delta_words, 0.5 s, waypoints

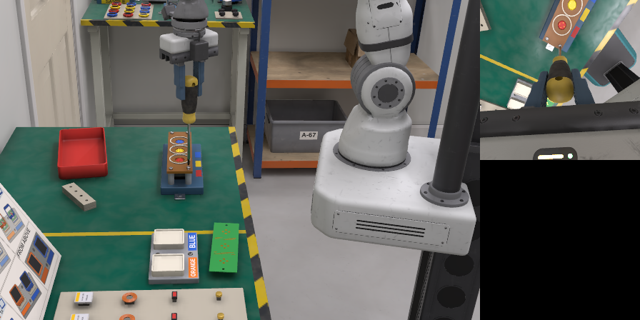R -88 454 1206, 0 100 0, 79 0 62, 31. Base. Camera 691, 2 45 89, 100 -4 0

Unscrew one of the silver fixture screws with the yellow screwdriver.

R left 2 near 1 cw 66 close 31 B501500500
